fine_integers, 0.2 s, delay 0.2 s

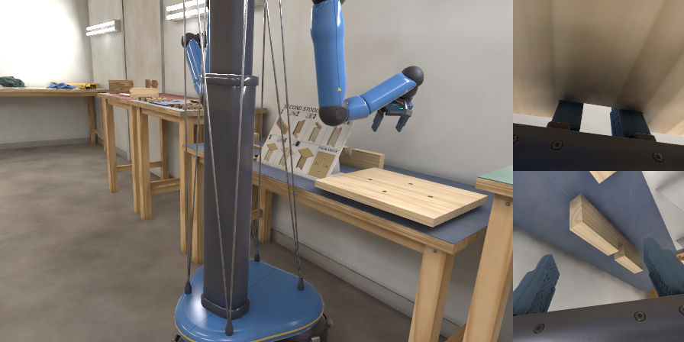R 440 -329 910, 34 38 -86, -75 66 0, 94. L 382 423 1260, 94 -28 20, 29 96 0, 31. Base. Camera -1008 -761 1089, 78 57 -26, 60 -80 4
44009,-32869,90974,-10884,24024,2997,9400,38182,42251,126000,1982,13558,-2435,3059,0,0,0

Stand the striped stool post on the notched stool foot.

43990,-33042,90886,-10885,24025,2987,9400,47385,37768,126520,3258,13314,-4053,4542,15,0,-7
